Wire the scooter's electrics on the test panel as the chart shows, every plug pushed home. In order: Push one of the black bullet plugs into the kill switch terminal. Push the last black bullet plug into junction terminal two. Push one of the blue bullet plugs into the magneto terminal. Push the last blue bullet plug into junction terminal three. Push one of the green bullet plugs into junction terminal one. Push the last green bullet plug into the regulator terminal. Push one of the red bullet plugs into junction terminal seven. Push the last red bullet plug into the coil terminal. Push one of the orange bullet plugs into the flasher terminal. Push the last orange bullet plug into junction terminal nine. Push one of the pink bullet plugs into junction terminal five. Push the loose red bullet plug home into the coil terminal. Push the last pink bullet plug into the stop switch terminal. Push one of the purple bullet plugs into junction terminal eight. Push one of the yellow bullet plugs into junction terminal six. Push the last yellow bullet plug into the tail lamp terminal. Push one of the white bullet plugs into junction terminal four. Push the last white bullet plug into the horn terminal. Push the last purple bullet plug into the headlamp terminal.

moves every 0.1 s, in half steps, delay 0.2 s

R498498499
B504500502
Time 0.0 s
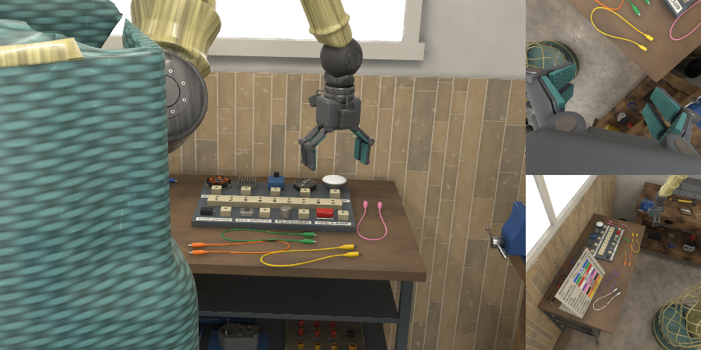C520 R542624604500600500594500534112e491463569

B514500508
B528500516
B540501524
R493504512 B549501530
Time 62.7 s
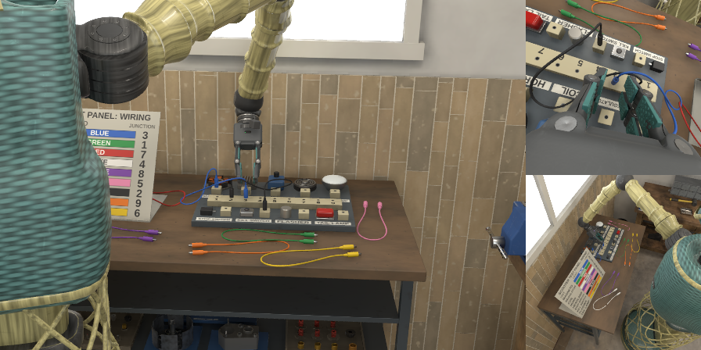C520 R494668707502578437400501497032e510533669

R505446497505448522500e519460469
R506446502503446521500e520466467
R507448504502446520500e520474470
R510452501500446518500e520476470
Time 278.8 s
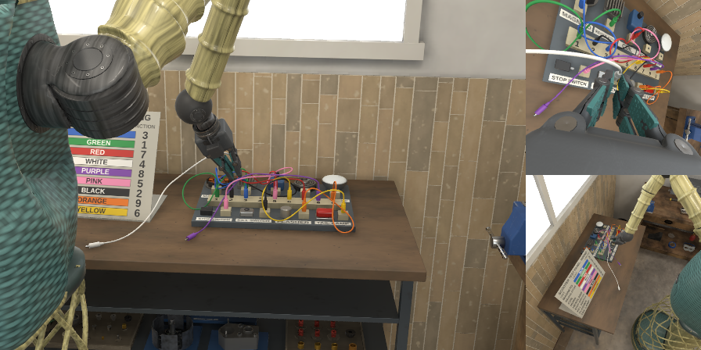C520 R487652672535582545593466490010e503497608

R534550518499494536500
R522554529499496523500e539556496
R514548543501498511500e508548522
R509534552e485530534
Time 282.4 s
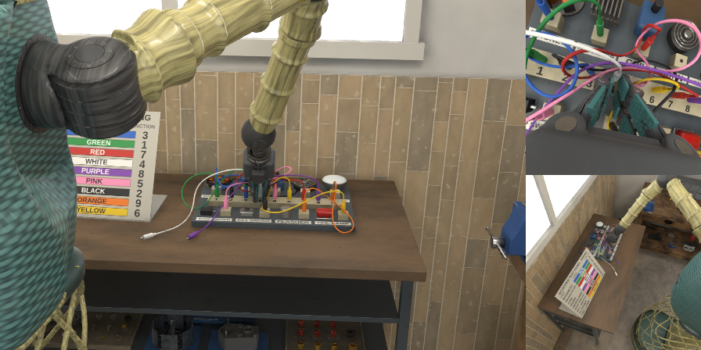C520 R503677694503587549600500494011e526526606

R499514494e482496516
R501516496e484502516
R500518497
hold
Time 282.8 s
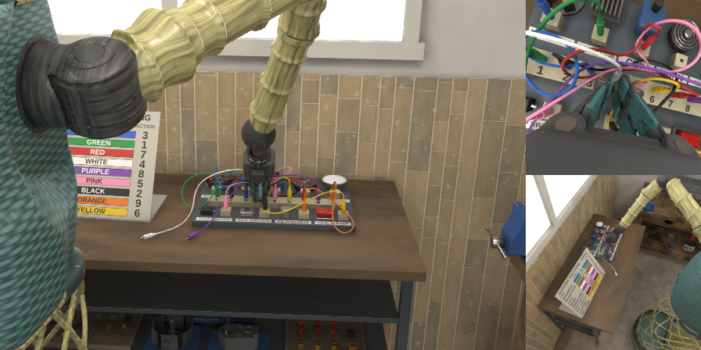C520 R503677694503587549600500495011e525525607

hold
hold
R500506497
R500502497496500502511
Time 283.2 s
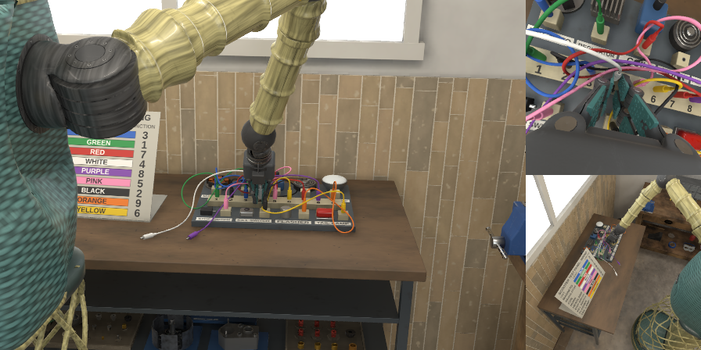C520 R503678694503587548600500495011e525526607

hold
hold
hold
hold
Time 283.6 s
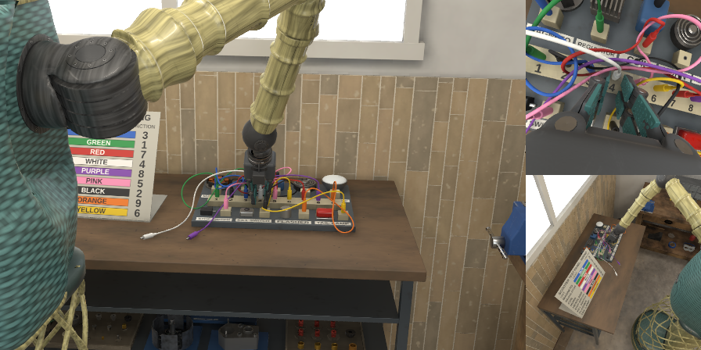C520 R503679693502588547600500494022e523525608

hold
hold
R499474492
R494446482500502500500
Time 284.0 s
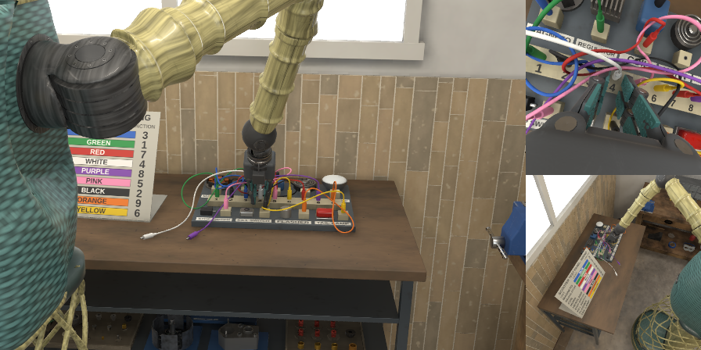C520 R503678693502588547600500494022e523524608

R477418468498510499500e469414484
R460406461494520498510e440392491
R450414460488530498500e419396503
R446432462482536500500e388402521
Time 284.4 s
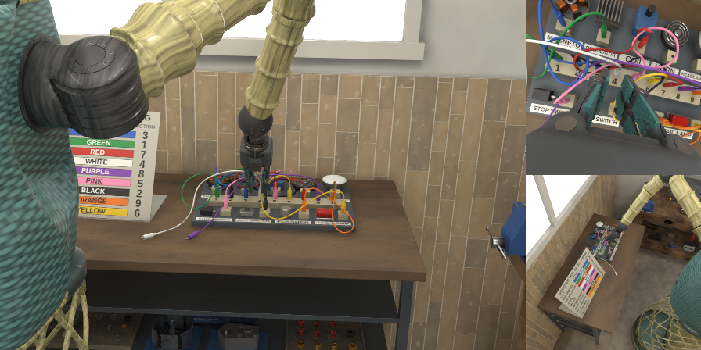C520 R500665688505589546599500489022e521514605

R446446468480536502500e368410530
R448462472480532502500e394438524
R448476472477528502500e458474507
R448480472478524505500e504496495
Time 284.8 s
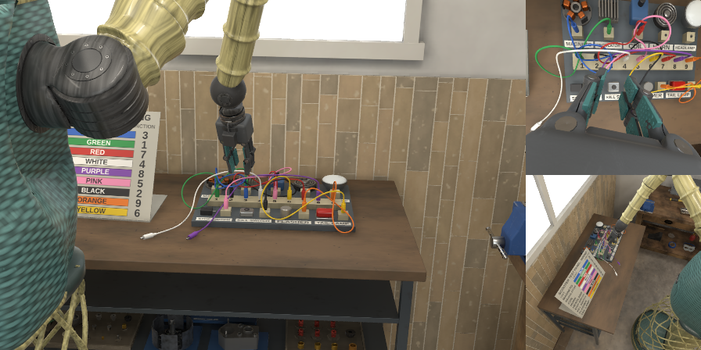C520 R488651681514593533594498465032e501493607

R439484470471528510500e529514493
R422488466462532515500e541534501
R409494465456532521500e548554509
R409500465454528527500e551568514
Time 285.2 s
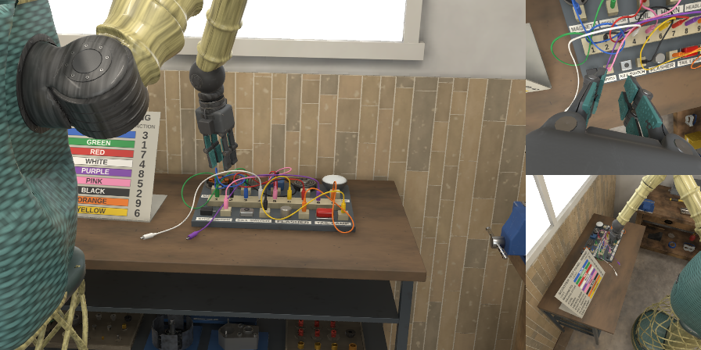C520 R476647675514598512584495446032e498490607

R416508466455524532500e554582517
R423516470458522535500e556594518
R431530471459520539500e557610519
R437544473460518542500e558624518
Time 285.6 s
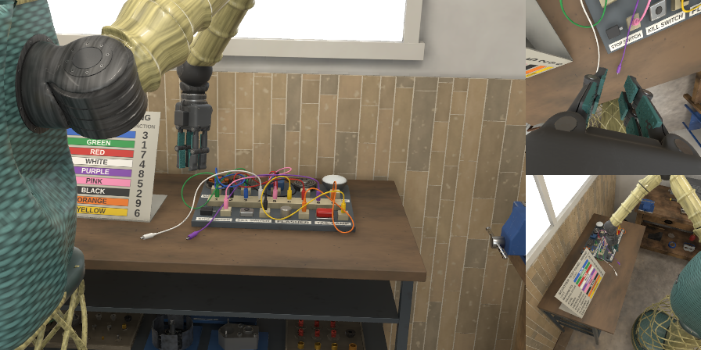C520 R457648667493598479573490433032e507503609

R450556479463518544500
R463568485467516548500
R476580488470516551500e536642510
R486588491473516551500e513628516
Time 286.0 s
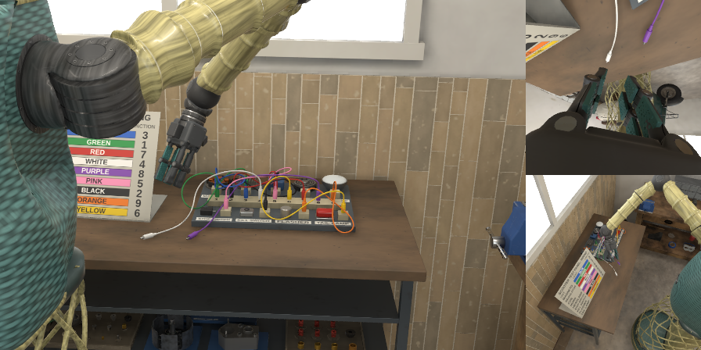C520 R445658662462581456567492426032e518528613

R493580496481512539500e501604514
R496562499490506521500e497574510
R497536497
R498516496500502503500
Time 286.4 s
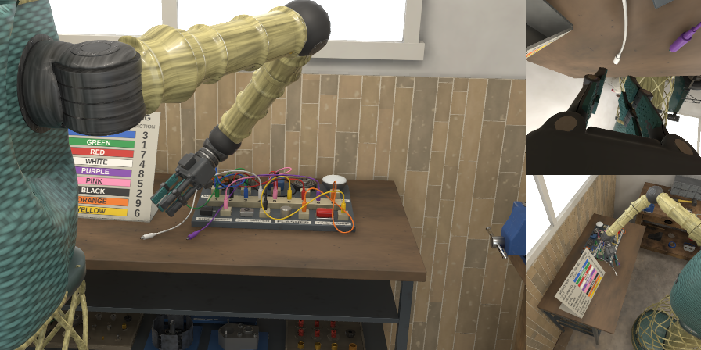C520 R442675661436557449561499421032e522554616

hold
hold
R486508491
R473516480
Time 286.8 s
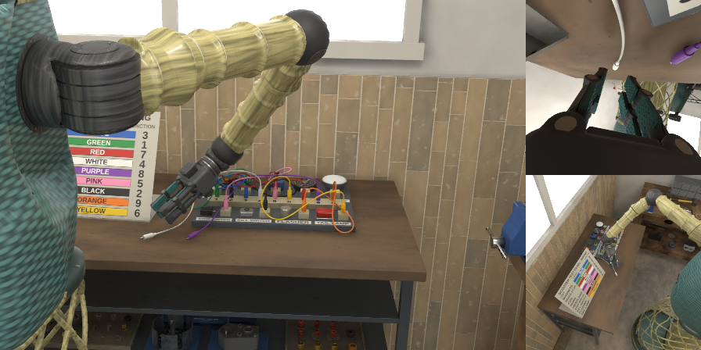C520 R442678660434555449561500420032e522560617

R466520472501500498500
R469520474501500498490
R479522482
R486524491
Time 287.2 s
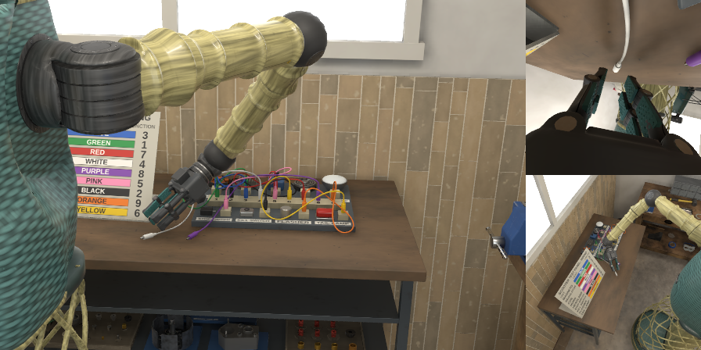C520 R437681656434556450561500420032e521561618

R493520496
R497512497
hold
R500500500
